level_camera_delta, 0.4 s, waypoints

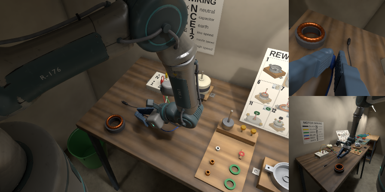R -70 671 552, -68 53 50, 55 -7 83, 9. Camera 1557, -6 72 69, 100 8 0

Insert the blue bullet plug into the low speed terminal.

R518458591471502455491
